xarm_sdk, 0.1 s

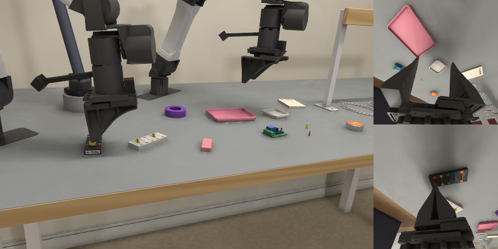R 264 -193 35, 7 5 -100, -69 73 -1, 0. L 396 294 109, 1 -1 -100, -3 100 -1, 75. Camera 739 -606 281, -49 81 -33, 84 54 5
right.set_servo_cartesian([264.0, -192.7, 34.8, -179.2, 5.0, -136.6])
right.set_gripper_position(1)
left.set_servo_cartesian([395.6, 294.0, 109.4, -179.6, 0.4, -178.4])
left.set_gripper_position(850)

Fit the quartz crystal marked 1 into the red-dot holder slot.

right.set_servo_cartesian([263.5, -192.6, 33.7, -179.3, 4.8, -137.0])
right.set_gripper_position(0)
